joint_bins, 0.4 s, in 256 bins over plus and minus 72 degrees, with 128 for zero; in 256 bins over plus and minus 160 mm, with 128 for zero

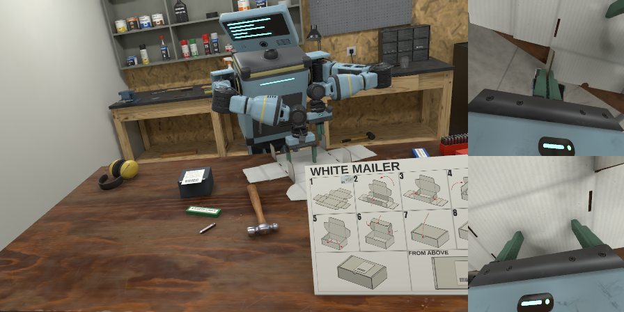R joints 115 13 -108 85 -84 74 -110, 503 -30 15, -1 0 -100, 0 -100 0, 96. L joints 107 36 -93 131 -104 89 -84, 366 115 53, 15 0 -99, 2 -100 0, 2. Torso joints 453. Base. Camera 1824 -467 633, -92 11 -37, 18 97 -15

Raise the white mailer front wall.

128 128 128 128 128 128 128 223 129 128 132 118 140 128 117 2 128 128 128 128
